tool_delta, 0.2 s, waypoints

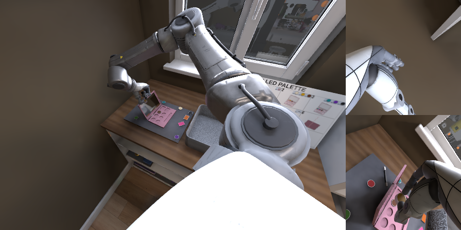R -164 500 556, 18 98 -8, 41 0 91, 8, tips 17 34 122, 18 68 124, 7 48 68, -11 46 61. L -581 151 -88, -34 23 91, 91 -18 38, 104, tips 9 10 133, 25 -112 135, 6 -113 135, -11 -113 131. Base. Head -44 48. Camera 1449, 0 75 66, 100 0 0

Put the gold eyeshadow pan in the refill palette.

R473510568501501504492t500504499i501495498m500500501r500500501 L500500501500500500500 B500500501 E504499
